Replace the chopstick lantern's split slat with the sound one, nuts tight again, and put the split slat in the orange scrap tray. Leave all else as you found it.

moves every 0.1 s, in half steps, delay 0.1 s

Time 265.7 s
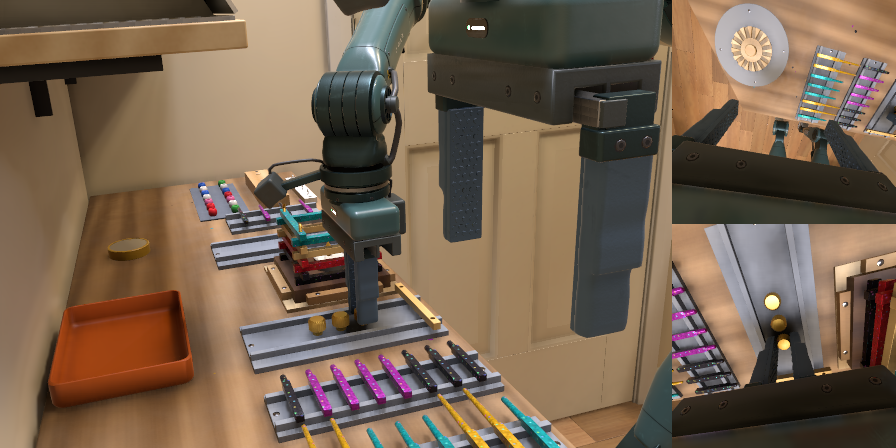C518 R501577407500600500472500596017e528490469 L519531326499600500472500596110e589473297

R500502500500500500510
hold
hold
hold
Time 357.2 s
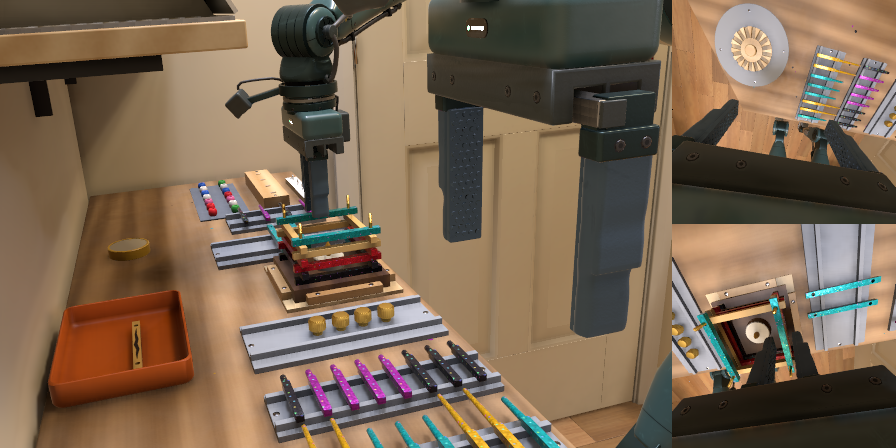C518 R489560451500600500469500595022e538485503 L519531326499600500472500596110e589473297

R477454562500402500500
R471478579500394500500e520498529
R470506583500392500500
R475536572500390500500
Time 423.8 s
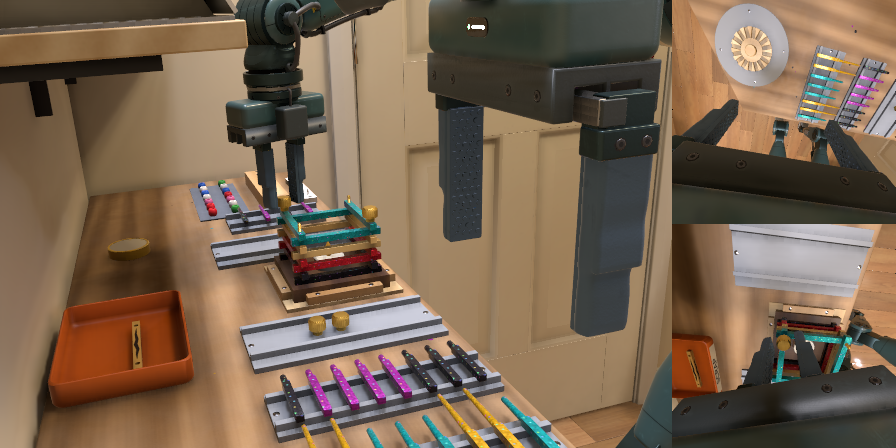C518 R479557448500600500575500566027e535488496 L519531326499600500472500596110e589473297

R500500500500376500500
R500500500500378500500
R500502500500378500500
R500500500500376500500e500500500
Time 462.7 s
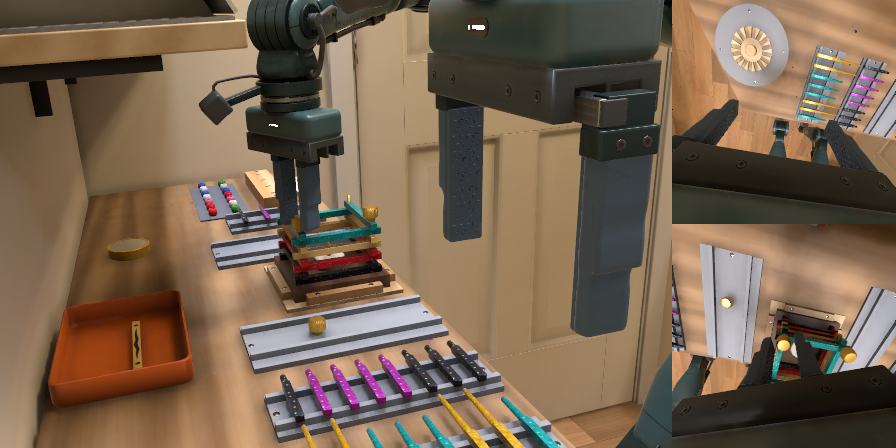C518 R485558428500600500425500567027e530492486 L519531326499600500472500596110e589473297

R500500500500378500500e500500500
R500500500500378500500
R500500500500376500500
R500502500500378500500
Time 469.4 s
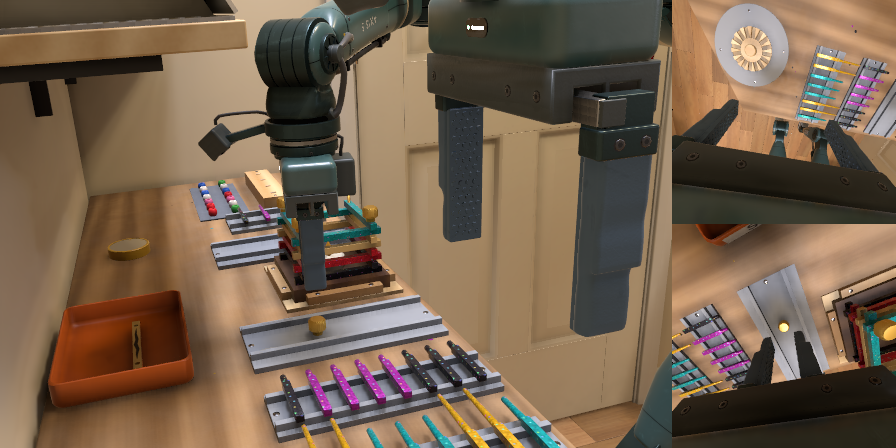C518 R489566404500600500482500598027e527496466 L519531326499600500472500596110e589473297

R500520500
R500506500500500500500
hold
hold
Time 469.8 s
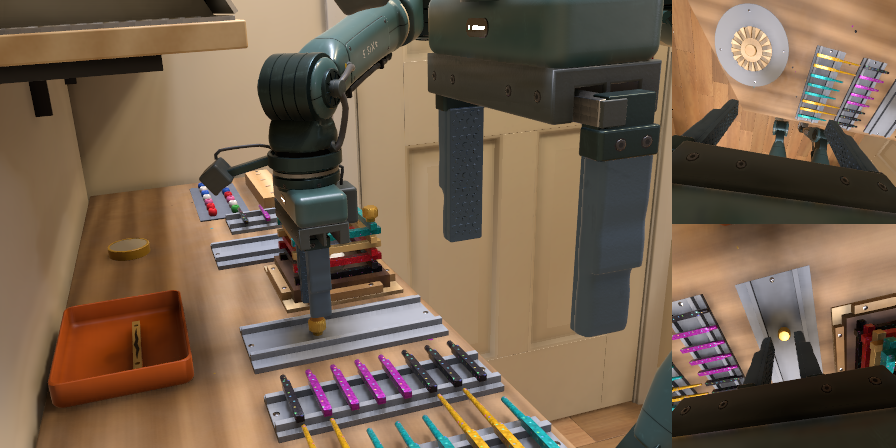C518 R489571404500600500472500596027e527499465 L519531326499600500472500596110e589473297

R500512502
R501526504
R500532502
R500526500
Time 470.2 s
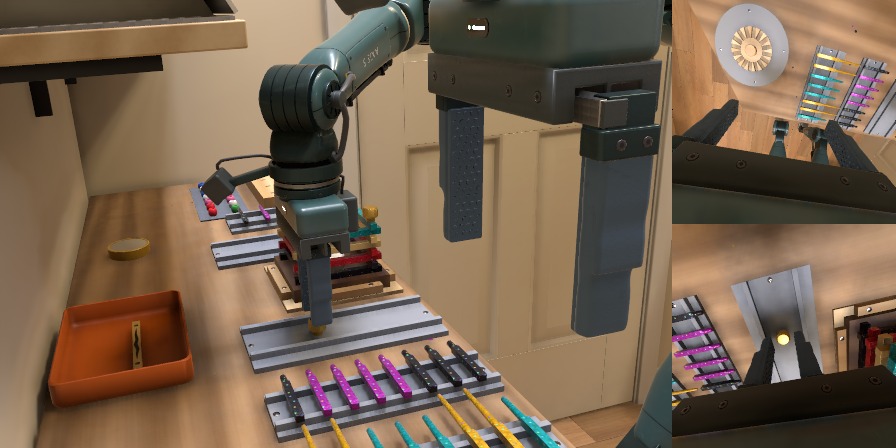C518 R489575404500600500473500596027e527501465 L519531326499600500472500596110e589473297

R502514500
R500504500500500500484
hold
hold
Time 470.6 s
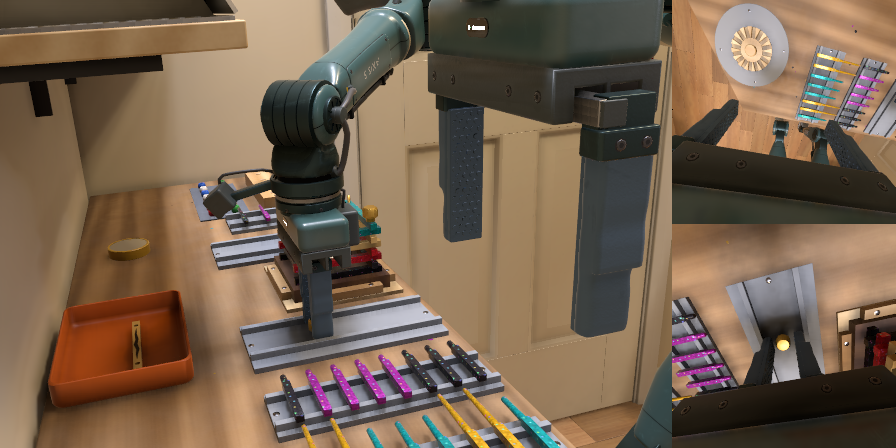C518 R489577404500600500473500596021e527503464 L519531326499600500472500596110e589473297

hold
R500496500
R500478500500500502493
R500454500500494502500
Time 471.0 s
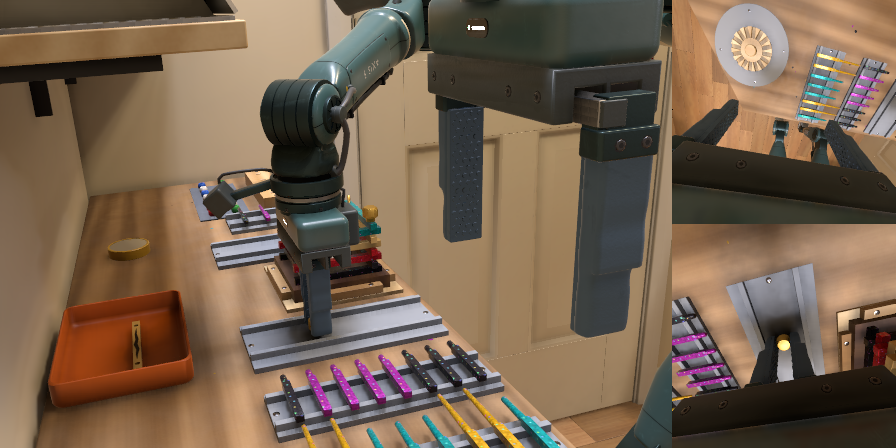C518 R489577404500600500472500596017e527502464 L519531326499600500472500596110e589473297

R500438500500458500500
R500432500500420498500
R500428500500398498500
R501428504500394500500
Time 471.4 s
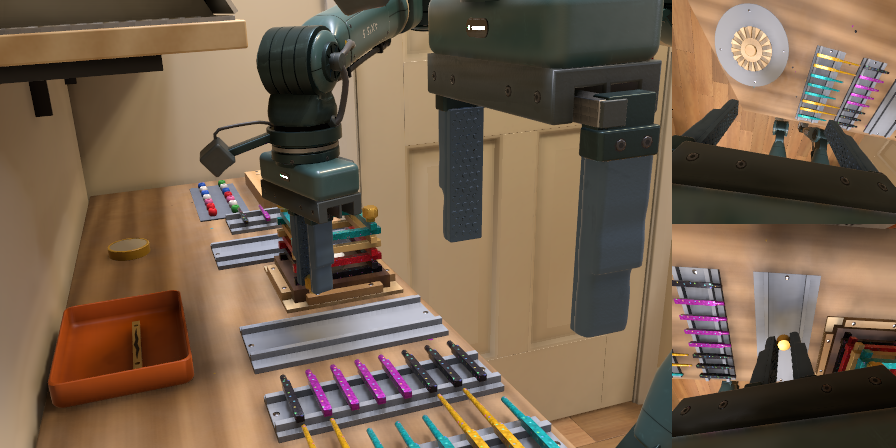C518 R489564404500600500438500579017e527497466 L519531326499600500472500596110e589473297

R503434516500394500500e502466520
R506442529500392500500e505466534
R510464549500392500500
R511484565500392500500
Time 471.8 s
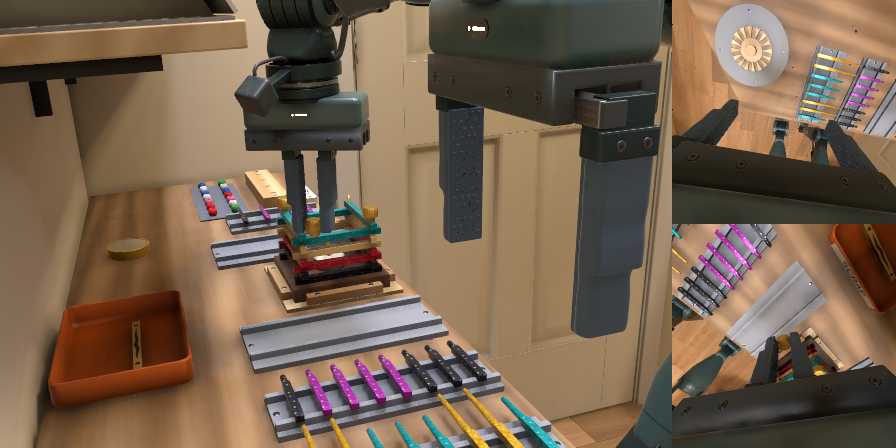C518 R490551408499600500401499512017e528490471 L519531326499600500472500596110e589473297

R512496571502392498500
R514498573502390500500
R515500568500392500500
R514500571500392498500
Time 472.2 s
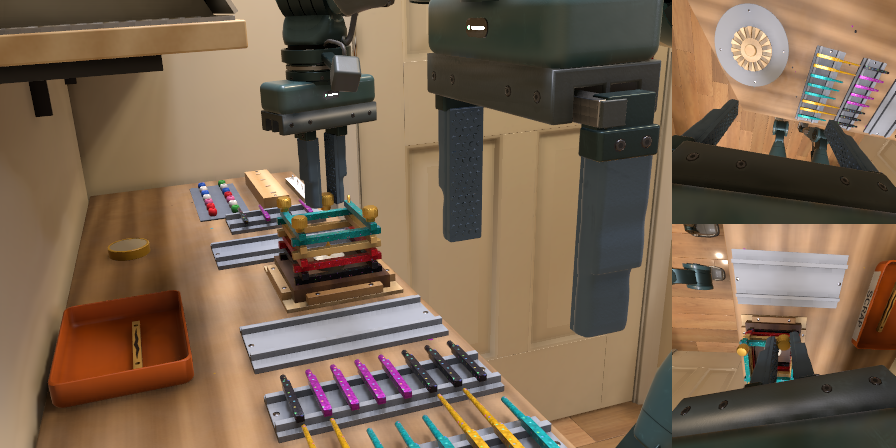C518 R493549423499600500421499438017e530489485 L519531326499600500472500596110e589473297

R512500571502394498500
R514502573502392500500e528498562
R514502571500392500500e530496557
R514500569500392500500
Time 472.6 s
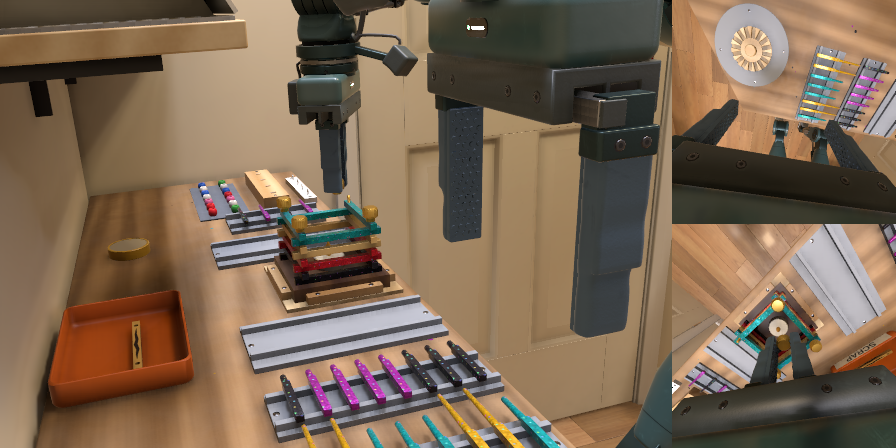C518 R496550438500600500487500401017e536490499 L519531326499600500472500596110e589473297

R514504569500392500500
R512510563502402500500
R509520547502432500500
R505524524502468500500
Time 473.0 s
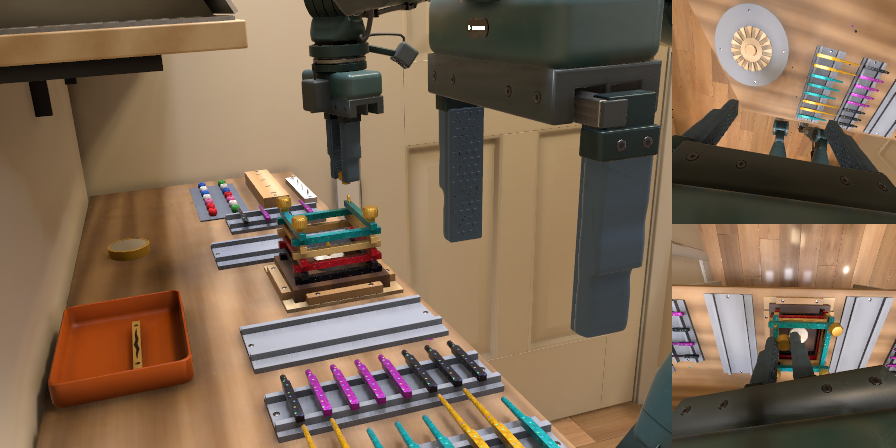C518 R499551452500600500556500417017e543491510 L519531326499600500472500596110e589473297

R502518508500488500500
hold
R500500500500500500500
R500500500
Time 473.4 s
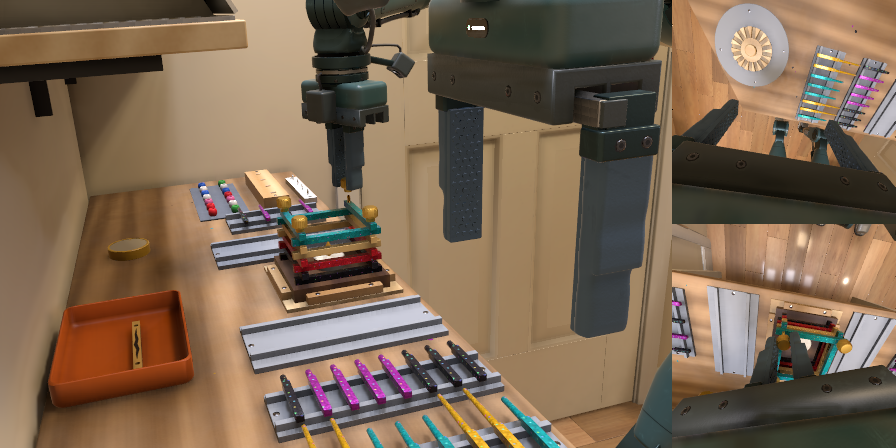C518 R499554453500600500563500423017e544493513 L519531326499600500472500596110e589473297

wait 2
R500502502
R500506502
R500508502
R500508500
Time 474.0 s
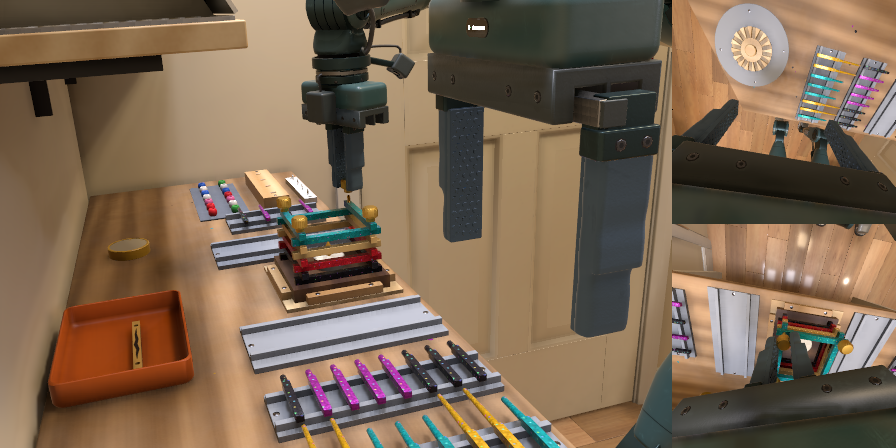C518 R499555454500600500563500422017e544493513 L519531326499600500472500596110e589473297

R500508500
R502510500
R500508500
R500506500
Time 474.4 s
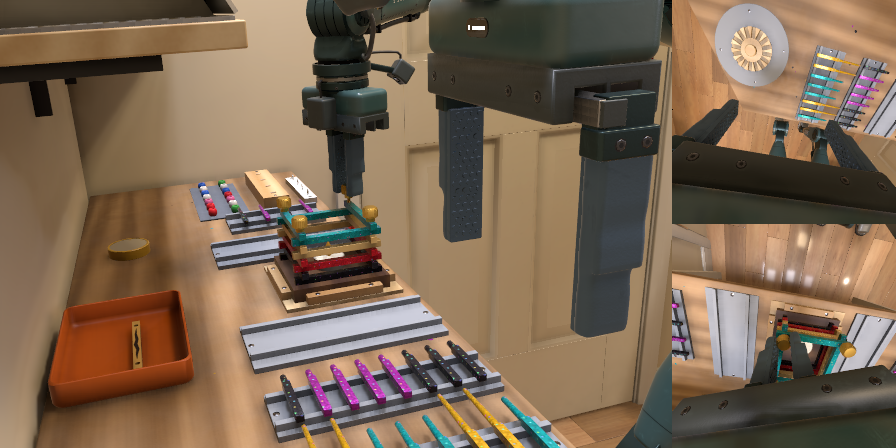C518 R499557454500600500563500422017e544494512 L519531326499600500472500596110e589473297

hold
hold
R500502500500548500500
R500502500500598500500e500498500
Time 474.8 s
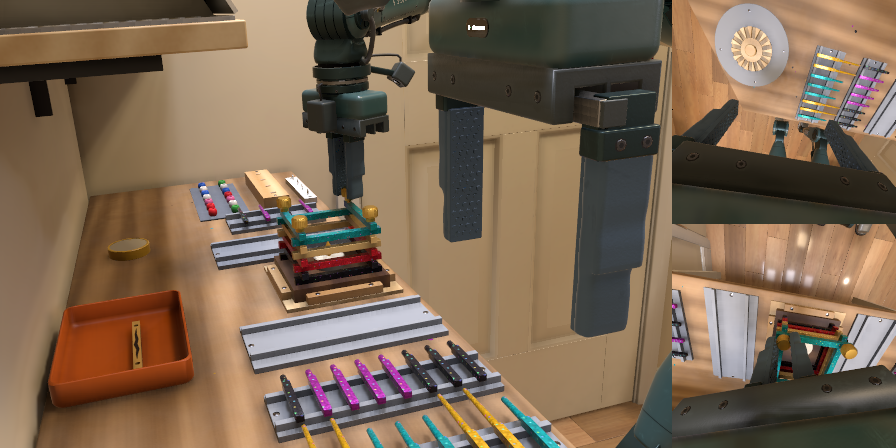C518 R499557454500600500561500421017e544494512 L519531326499600500472500596110e589473297

R502502500500624500500
R502502500500624500500
R502502500500624500500e500498498
R502502500500624500500
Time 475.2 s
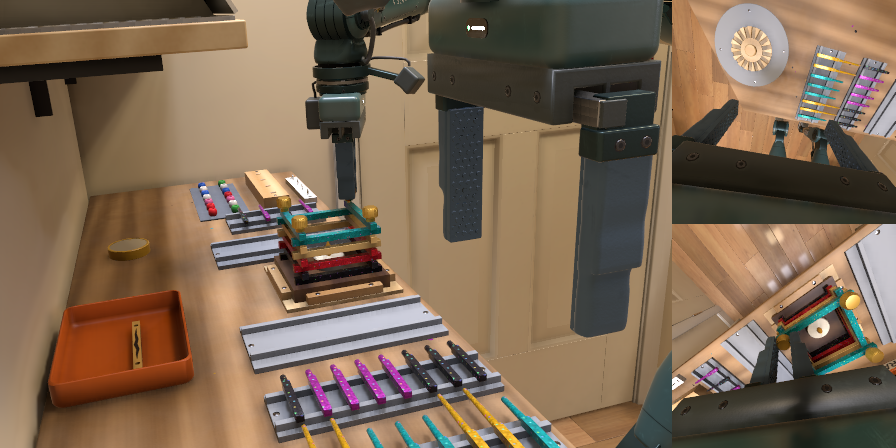C518 R499557454500600500478500402017e544494513 L519531326499600500472500596110e589473297

R502502498500624500500
R502502498500626500500
R502502498498626500500e500494498
R500502498498624500500
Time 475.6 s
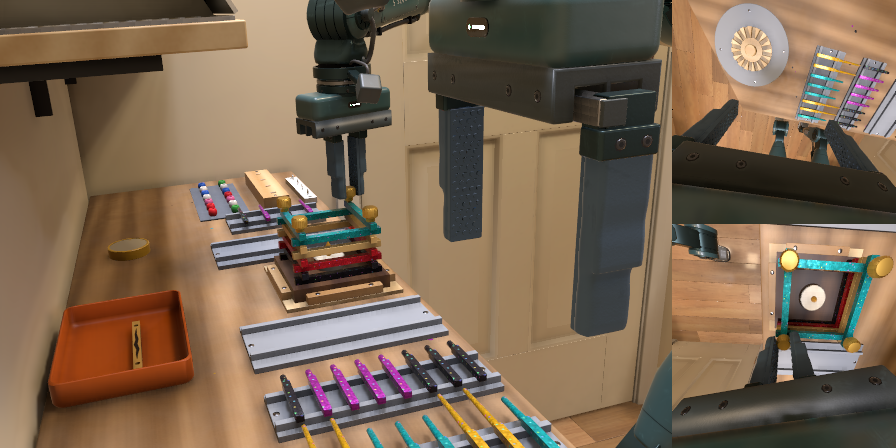C518 R499557454500600501410500456017e544494512 L519531326499600500472500596110e589473297

R500502498500624500500
R500502498500624500500
R500502498500624500500
R500502498500626500500
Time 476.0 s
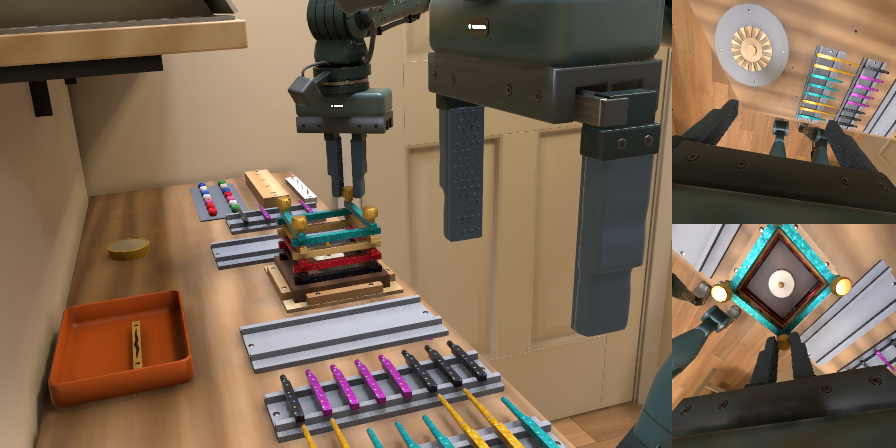C518 R500557454500600500410500543017e544493512 L519531326499600500472500596110e589473297

R500502498500624502500e500498500
R498502498500624502500
R498502500500624500500
R498502500500622500500
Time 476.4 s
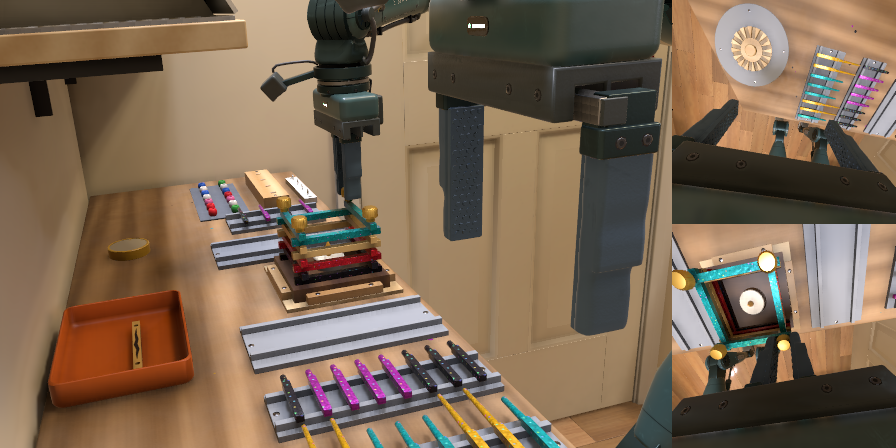C518 R500557454500600500478500598017e544493512 L519531326499600500472500596110e589473297

R498502500500624500500e502494502
R498502500500626502500
R498502500500624502500
R498502500500622500500
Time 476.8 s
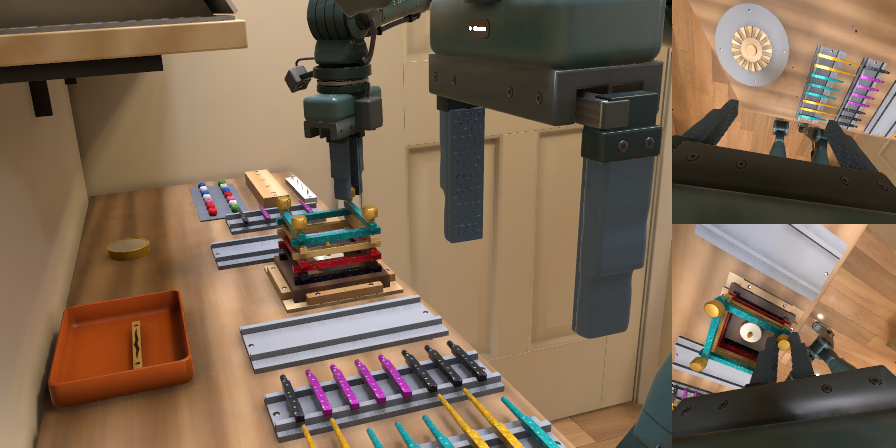C518 R500557454500600500563500578017e544493512 L519531326499600500472500596110e589473297

R498502502500624500500
R500502502500610500510e500498500
R500502502500526500500
R500500500500434500500
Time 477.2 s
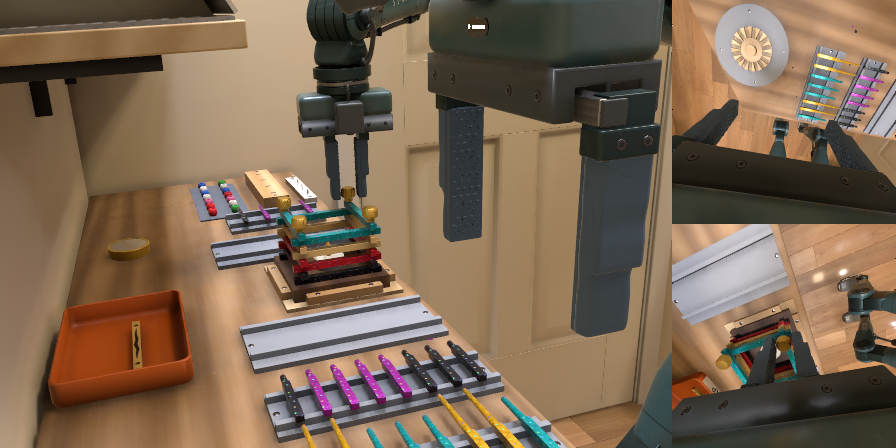C518 R500558454500600500599500511026e544494512 L519531326499600500472500596110e589473297

R500498500500386500500
R500498498500378500500
R500500500500376500500e500496498
R500500500500376500500
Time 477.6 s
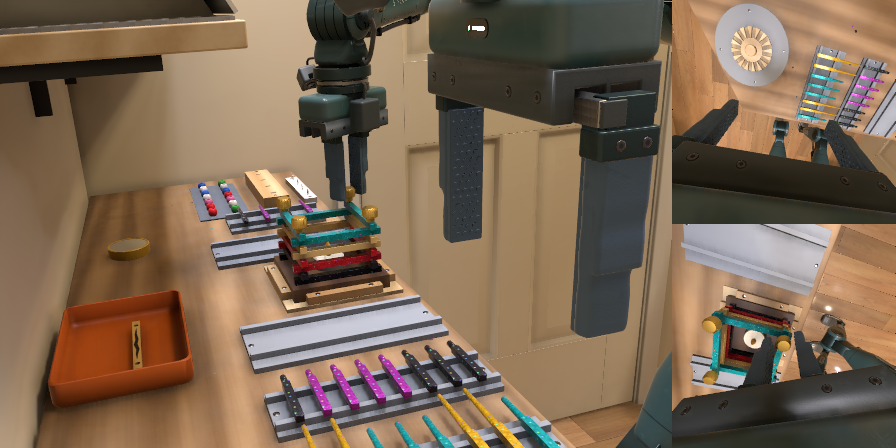C518 R500557454500600500562500578027e544494512 L519531326499600500472500596110e589473297

R500500500500378500500
R500500500500378500500
R500500500500376500500e500494498
R500500500500378500500
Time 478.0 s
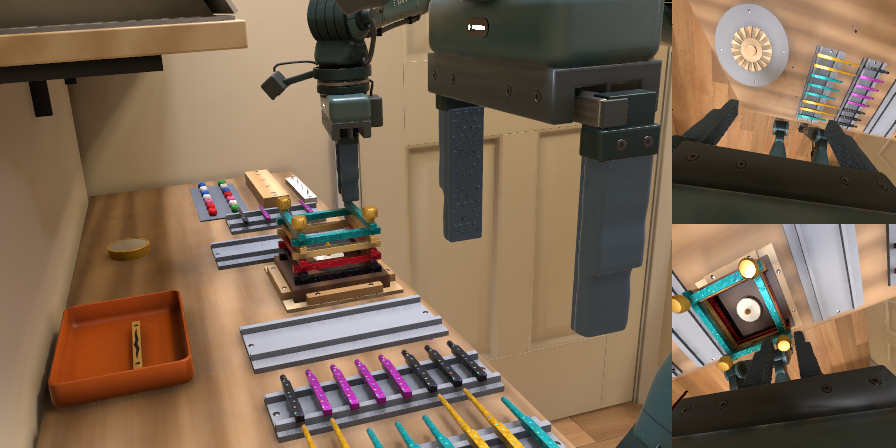C518 R500557454500600500478500598027e544494512 L519531326499600500472500596110e589473297

R500498500500376500500
R500500500500376500500
R500500500500376500500
R500500500500378500500
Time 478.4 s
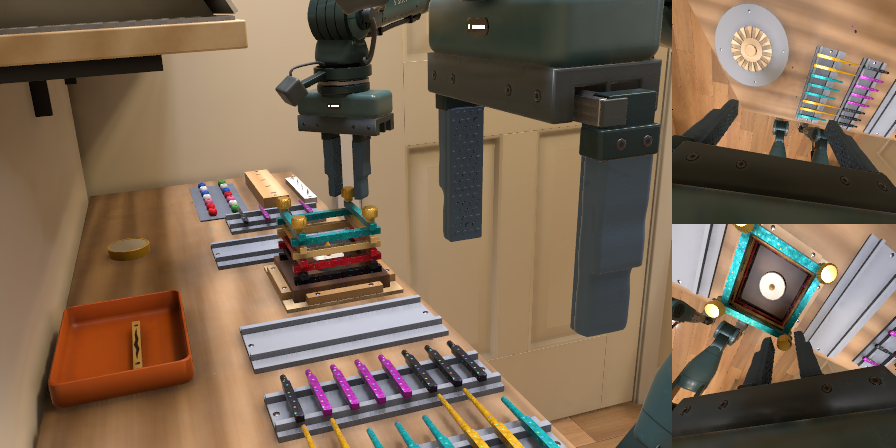C518 R500557454500600500410500544027e544493512 L519531326499600500472500596110e589473297

R500500500500376498500e500498500
R500500500500376498500
R500500500500378500500
R500502500500376500500
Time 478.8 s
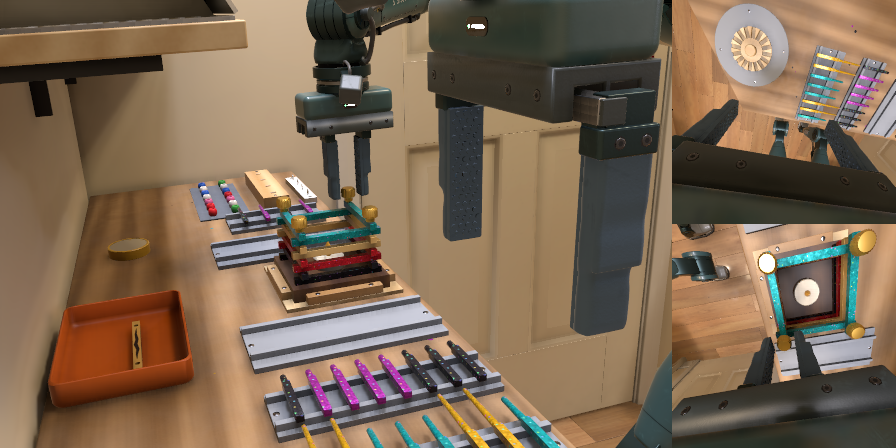C518 R500557454500600500410500457027e544494512 L519531326499600500472500596110e589473297

R500500500500378500500e500496498
R500498500500378500500
R500498500500376500500
R500500500500376500500
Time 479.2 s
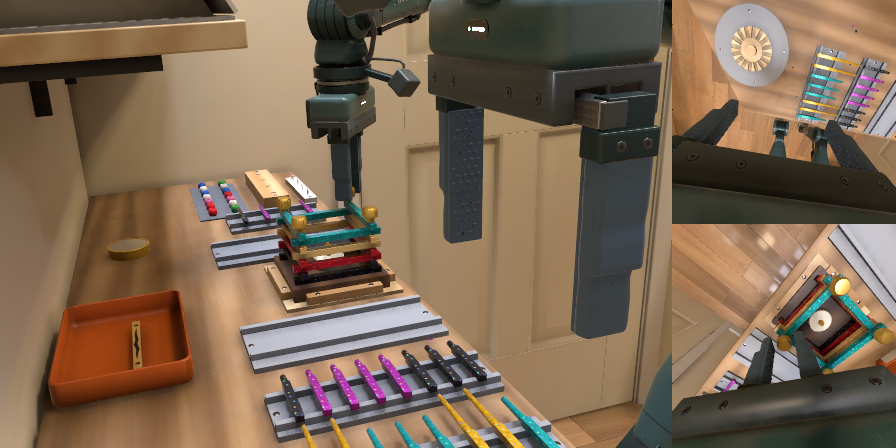C518 R500557454500600500476500403027e544494512 L519531326499600500472500596110e589473297

R500502500500378500500
R500500500500386500484e500498500
R500500500500422500500
R500500500500464500500
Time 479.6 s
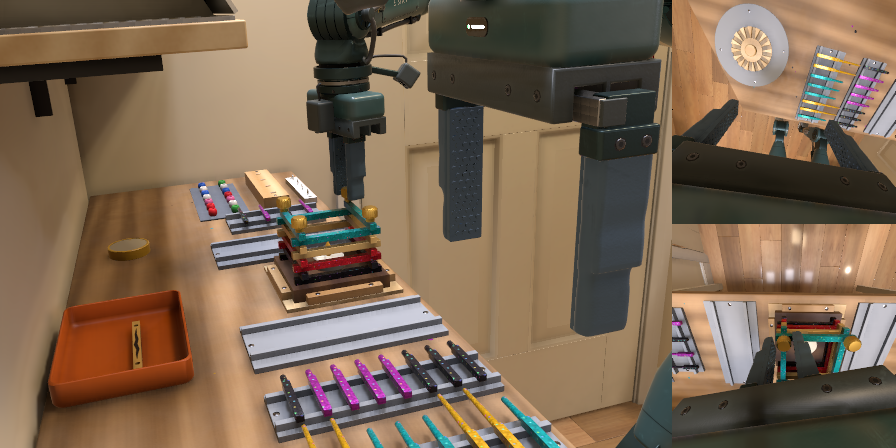C518 R500557454500600500557500418019e544494513 L519531326499600500472500596110e589473297

hold
hold
R500502500500500500492
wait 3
R500502500500550500500
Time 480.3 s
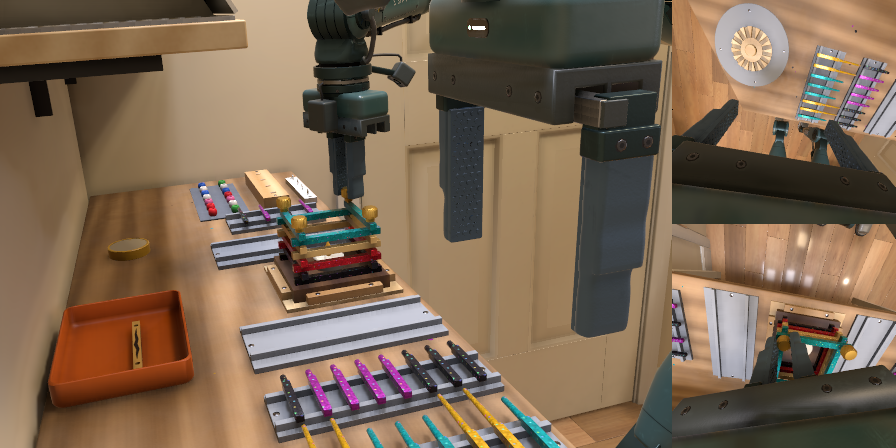C518 R500557454500600500564500423017e544494513 L519531326499600500472500596110e589473297

R500502500500600500500
R500502500500624500500e500496498
R500502500500622500500
R500502500500624500500
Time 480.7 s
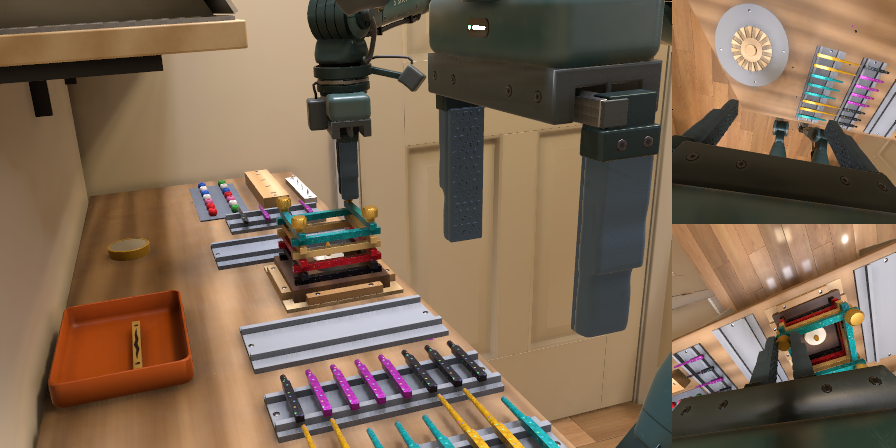C518 R500557454500600500500500400017e544494513 L519531326499600500472500596110e589473297

R500502500500624500500
R500502502500624500500e502496502
R500502502500624500500
R500502502500622500500
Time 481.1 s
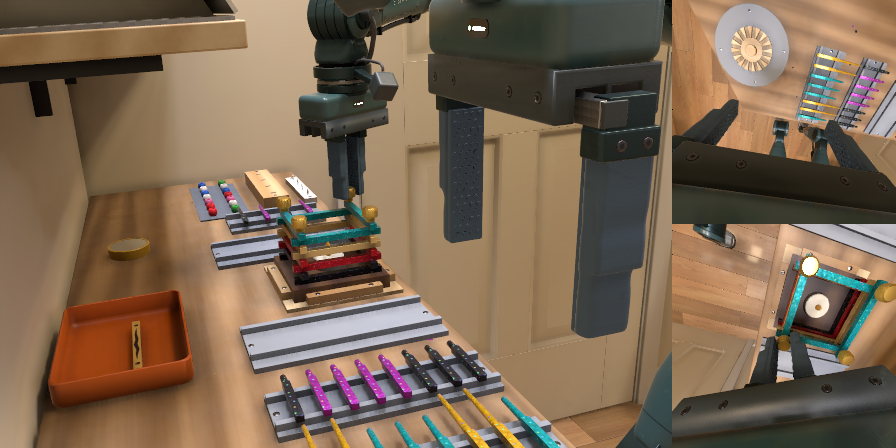C518 R500557454500600500422500438017e544494512 L519531326499600500472500596110e589473297

R500502500500624500500
R500502502500626500500
R500502502500626500500e502494502
R500502502500622500500
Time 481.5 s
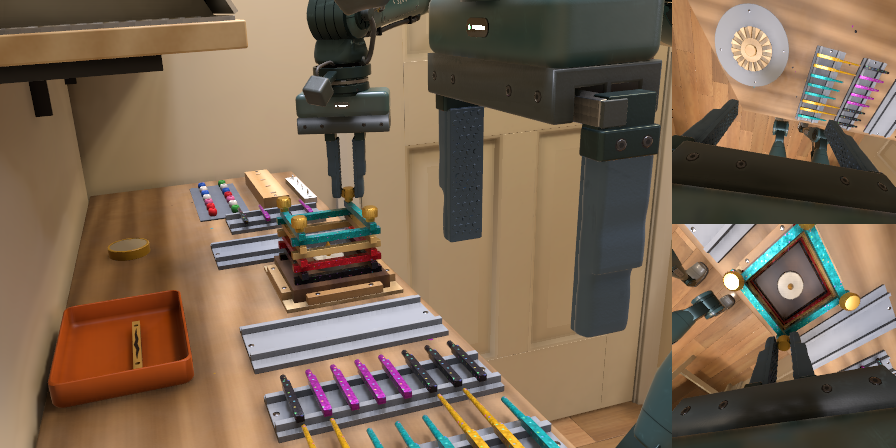C518 R499557454500600500403500523017e544494512 L519531326499600500472500596110e589473297

R500502502500622500500
R500502502500624500500
R500502502500624500500
R500502500500624500500e500498500
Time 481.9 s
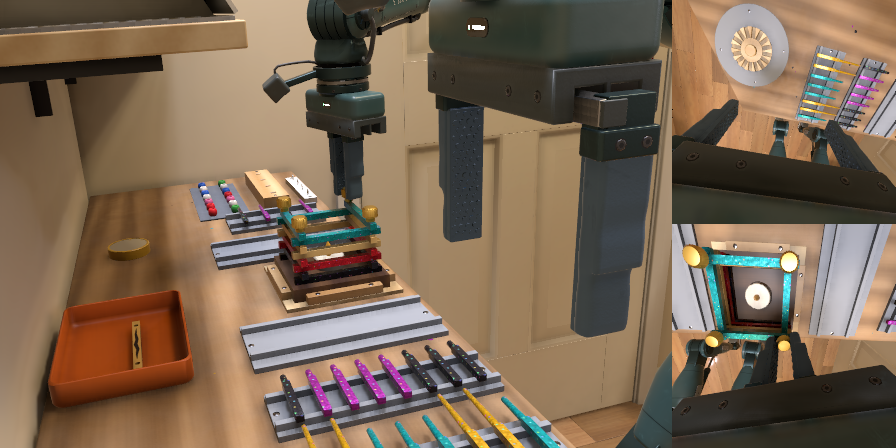C518 R499557454500600500456500590017e544494513 L519531326499600500472500596110e589473297

R502502500500626500500
R502502500500624500500
R502502500500624498500
R502502500500622498500e500494498
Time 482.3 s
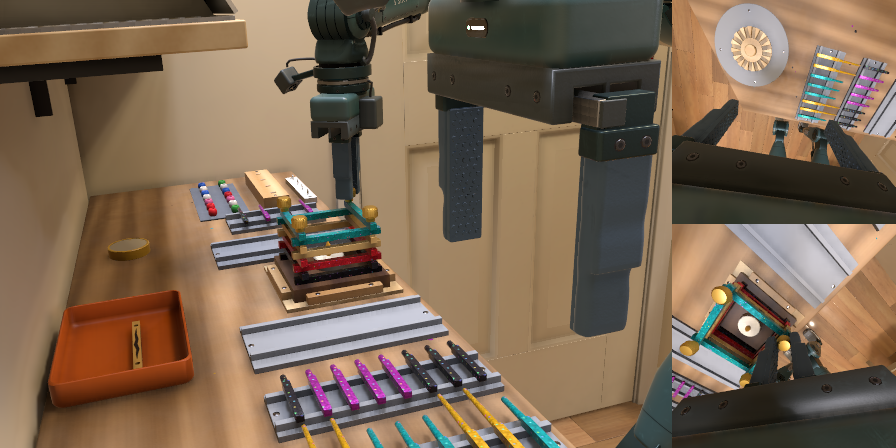C518 R499557454499600500544500590017e544494513 L519531326499600500472500596110e589473297

R502502500500624500500
R502502500500624500500
R500502500500608500510
R500502500500522498500
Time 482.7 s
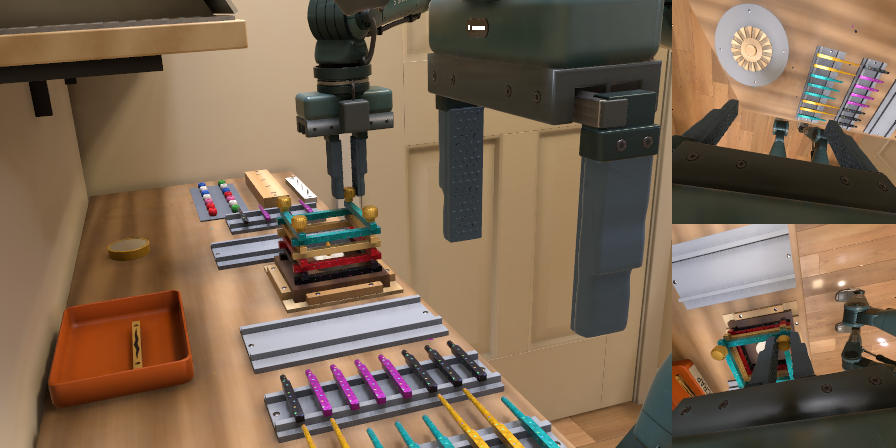C518 R500557454500600500598500522018e544493513 L519531326499600500472500596110e589473297

R500500498500434500500
R500498498500386500500e500496500
R500498500500376500500
R500500500500378500500
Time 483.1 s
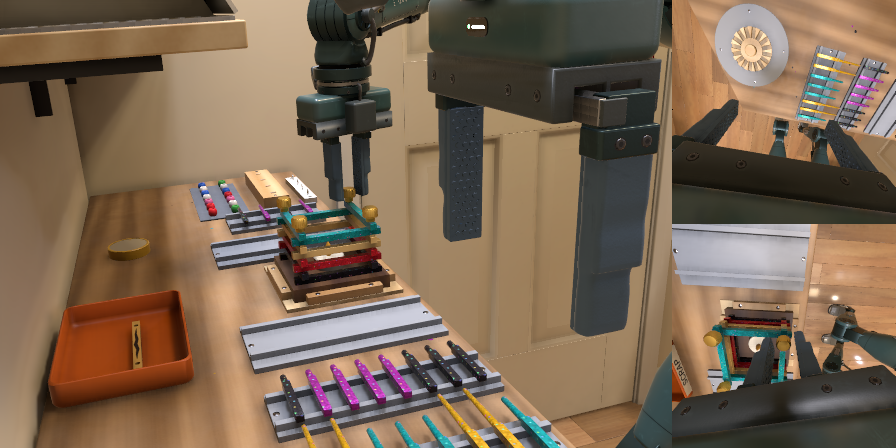C518 R500557454500600500578500563027e544493512 L519531326499600500472500596110e589473297

R500502500500378500500
R500500500500378500500e500500500
R500498500500378500500
R500500500500376500500
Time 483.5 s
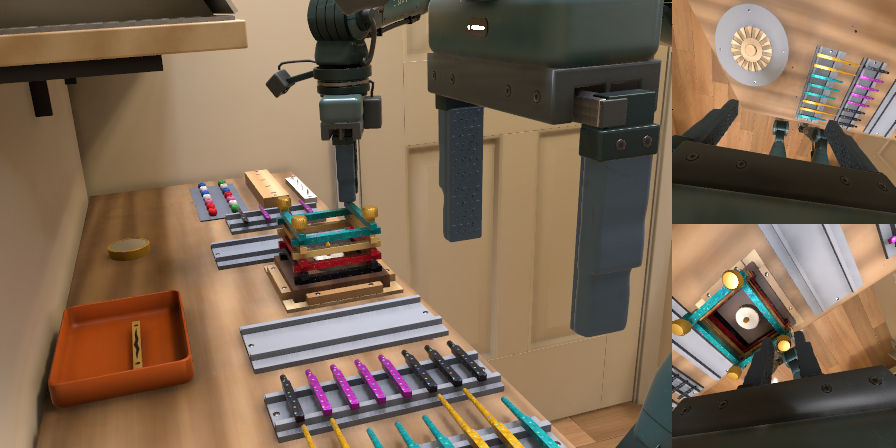C518 R500557454500600501501499600027e544494512 L519531326499600500472500596110e589473297

R500500500500374498500e502496502
R500500500500378498500
R500498500500378500500
R500500500500376500500
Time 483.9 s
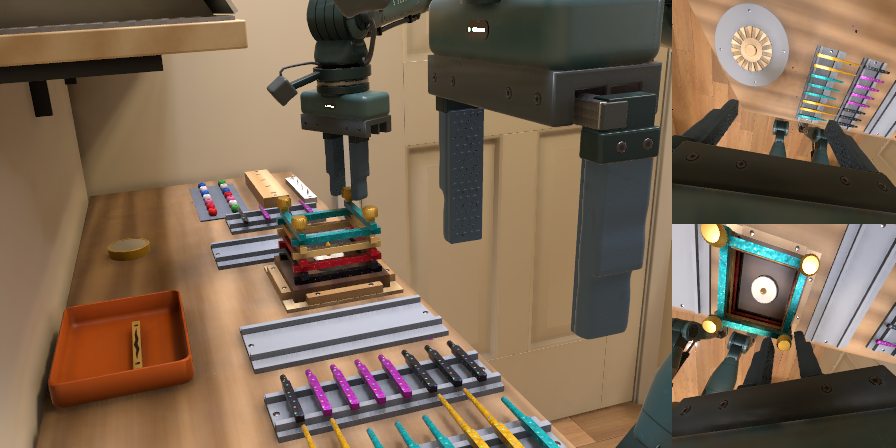C518 R500557454500600500422500563027e544493512 L519531326499600500472500596110e589473297

R500500500500376500500
R498502500500376500500e500498500
R500500500500378500500
R500500500500378498500
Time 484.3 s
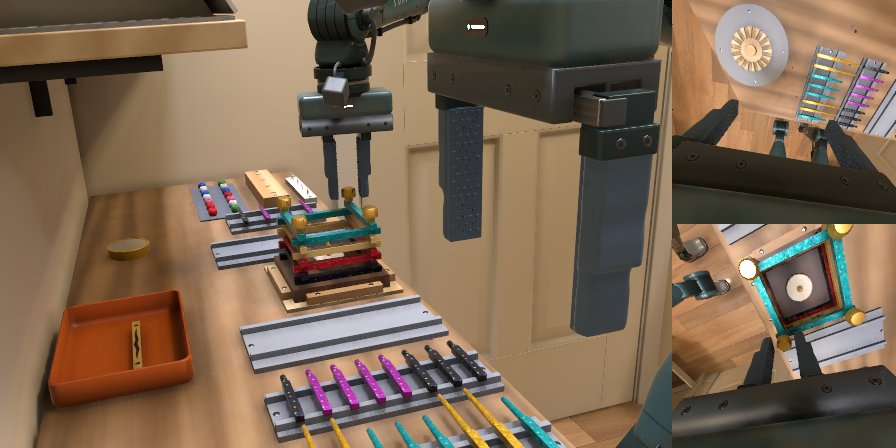C518 R499557454500600500402500479027e544494513 L519531326499600500472500596110e589473297

R500500500500376498500
R500500500500378500500e500496498
R500500500500376500500
R500500500500378500500
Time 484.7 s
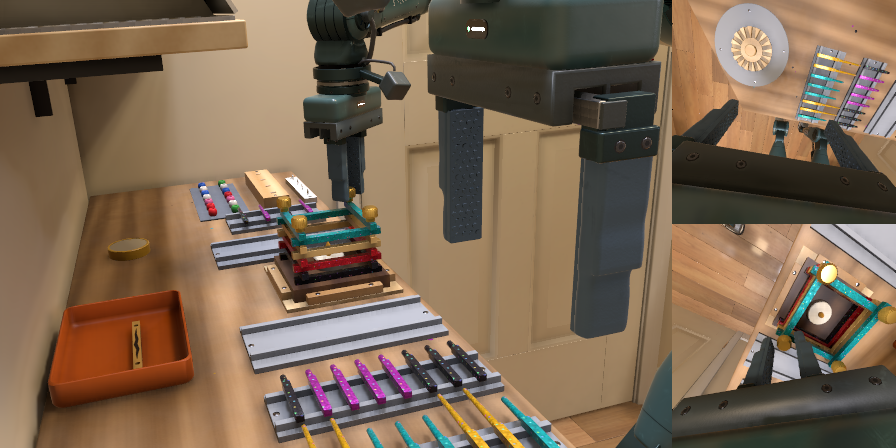C518 R500557454500600500455500411027e544494512 L519531326499600500472500596110e589473297

R500500500500376500500
R500500500500376500500
R500500500500384500484e500494498
R500500500500424500500
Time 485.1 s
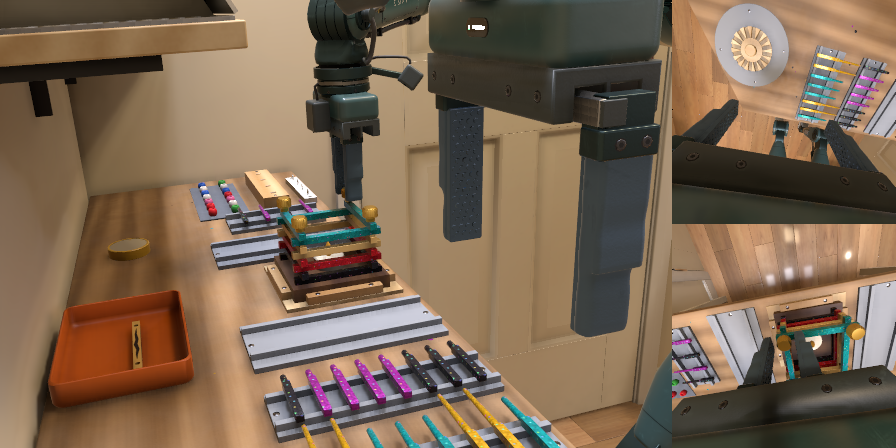C518 R500557454500600500542500409027e544494513 L519531326499600500472500596110e589473297

R500500500500464500500
R500500500
hold
R500500500500500500493
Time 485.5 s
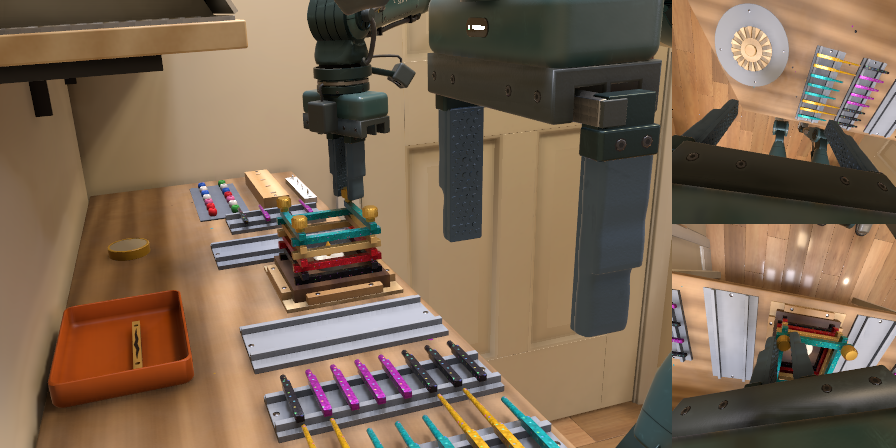C518 R500557454500600500564500423017e544493513 L519531326499600500472500596110e589473297

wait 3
R500500500500550500500
R500500500500600500500
R500500500500622500500
R500500500500624500500
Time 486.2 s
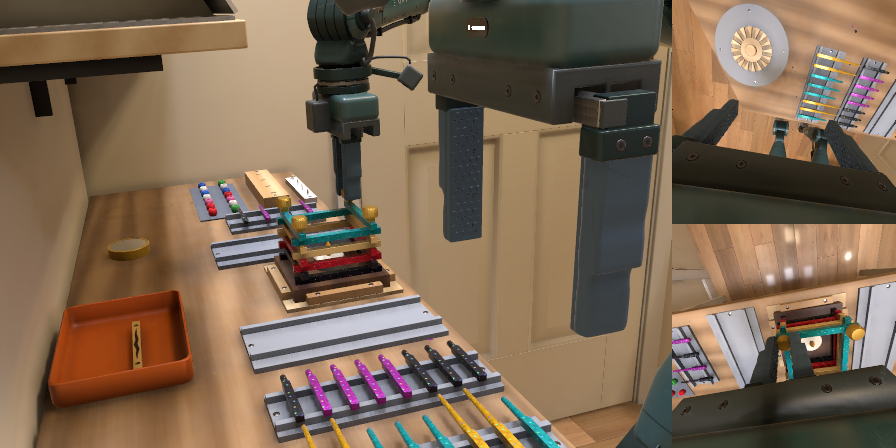C518 R500557454500600500523500403017e544494513 L519531326499600500472500596110e589473297

R500500500500624500500e500498500
R500500500500624500500
R500500500500624500500
R500500500500622500500e500496498
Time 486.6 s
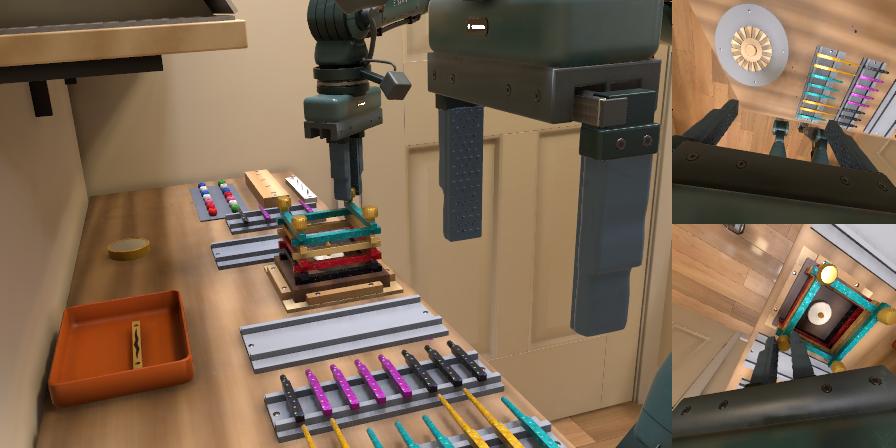C518 R500557454500600500438500421017e544494513 L519531326499600500472500596110e589473297

R500500500500624500500
R500500500500624500500
R500500500500624500500
R500500500500626500500
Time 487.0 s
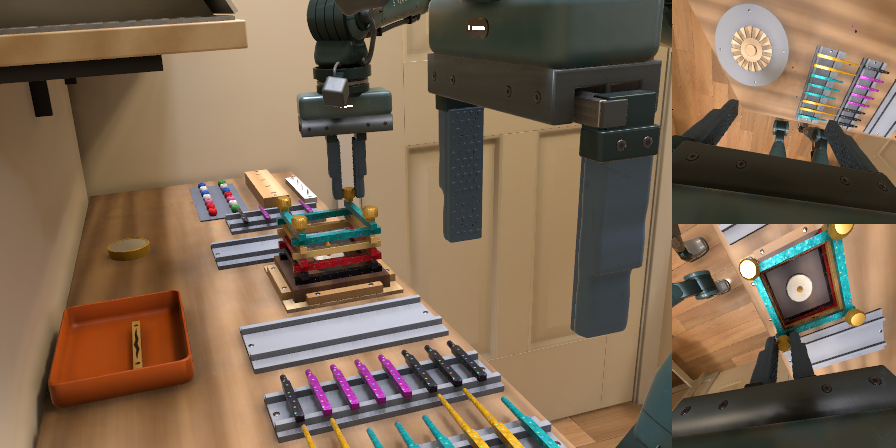C518 R500557454500600500400500500017e544494512 L519531326499600500472500596110e589473297

R500500500500624500500e500498500
R500500500500624500500
R500500500500626500500
R500500500500624500500e500496498
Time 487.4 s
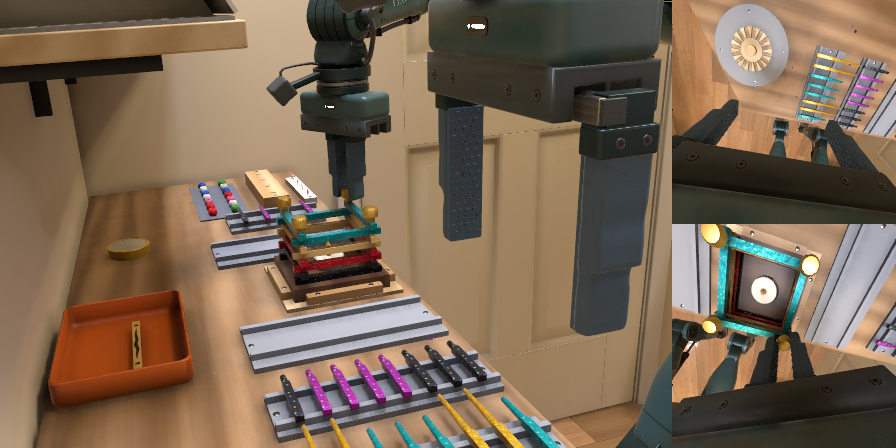C518 R499557454500600500438500578017e544494512 L519531326499600500472500596110e589473297

R500500500500624500500
R500500500500624500500
R500500500500624500500
R500500500500624500500
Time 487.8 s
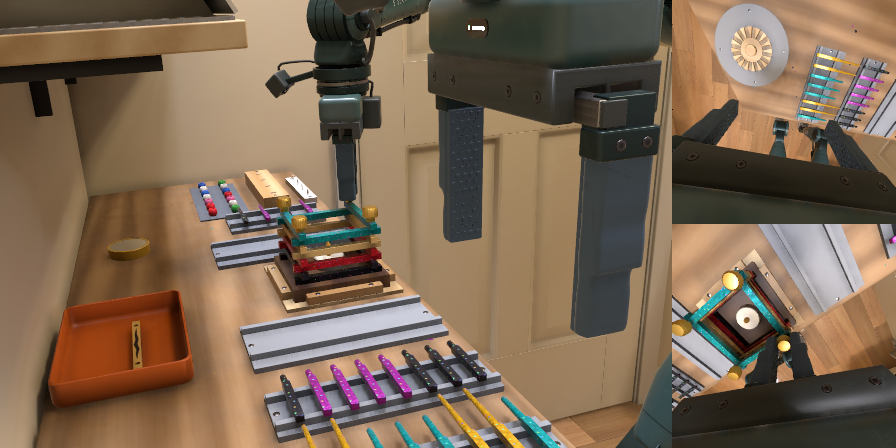C518 R499558454500600500523500597017e544494513 L519531326499600500472500596110e589473297

R500500500500624500500e500492498
R500500500500624500500
R500500500500624500500
R500500500500608500510
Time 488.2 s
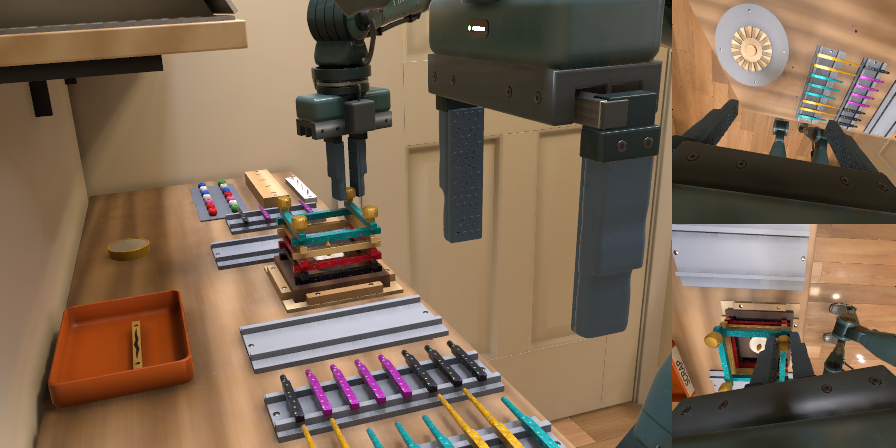C518 R500558454500600500590500543017e544493512 L519531326499600500472500596110e589473297

R500500500500526500500
R500500500500434500500
R500500500500386500500
R500500500500378500500e500498500
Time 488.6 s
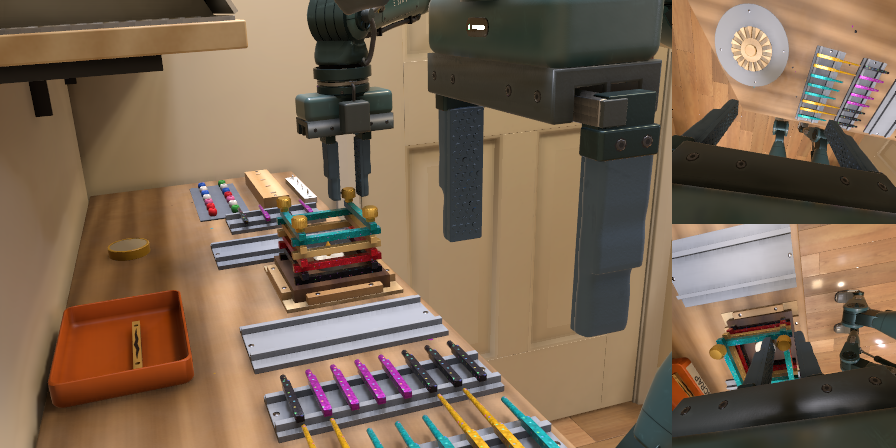C518 R500557454500600500590500544027e544494513 L519531326499600500472500596110e589473297

R500500500500376500500
R500500500500376500500
R500502500500376500500
R500500500500376500500e500494498
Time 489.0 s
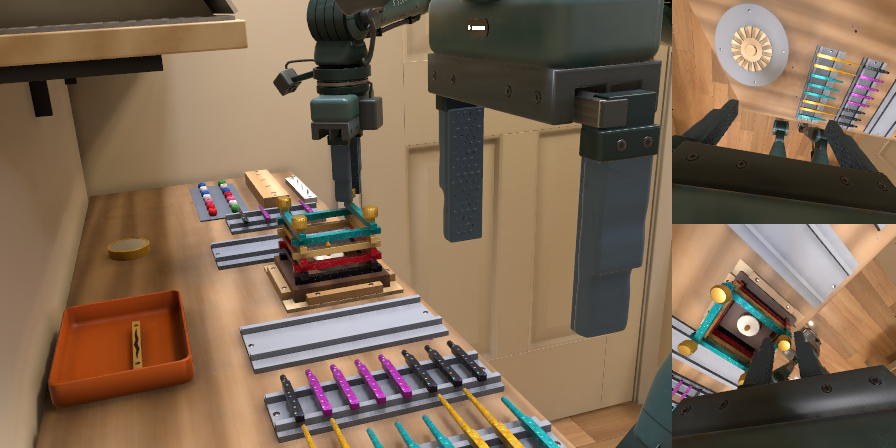C518 R500558454500600500523500597027e544494513 L519531326499600500472500596110e589473297

R500500500500376500500
R500498500500376500500
R500500500500378500500
R500500500500378500500
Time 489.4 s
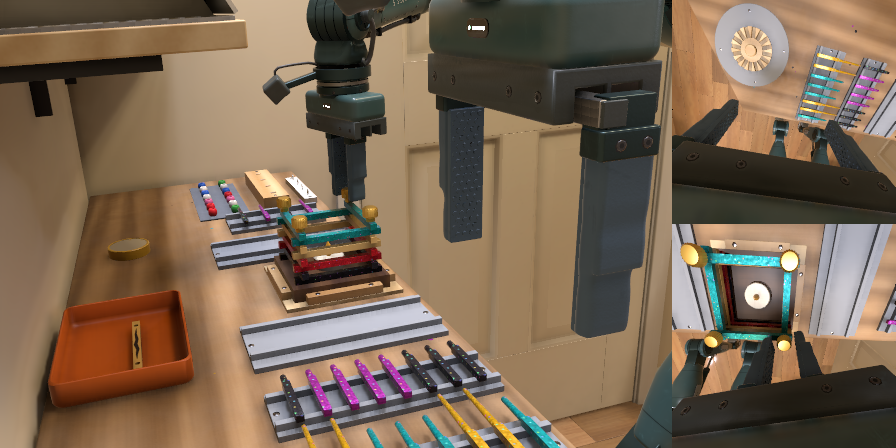C518 R500557454500600500438500578027e544493512 L519531326499600500472500596110e589473297

R500500500500376500500e500498500
R500500500500376500500
R500500500500376500500
R500502500500378500500
